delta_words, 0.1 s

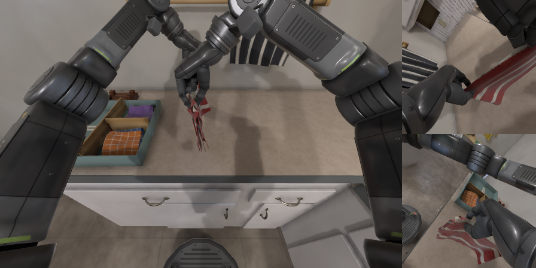R -21 188 312, 1 100 -1, -100 1 0, 0, tips 15 41 123, 21 55 125, 6 45 63, -10 43 56, -22 42 51. L -19 188 496, 0 98 17, -100 -1 1, 0, tips 16 -40 123, 18 -54 124, 7 -45 63, -10 -43 56, -22 -42 51. Base. Head 0 42. Camera 430, 0 70 72, 100 0 0

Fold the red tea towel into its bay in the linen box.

R right 0 tipaway 0t502516494i499482492m500500500r500500500l501499500 L right 0 tipaway 0t501482493i502515494m500500501r500500500l501500501 B504544501
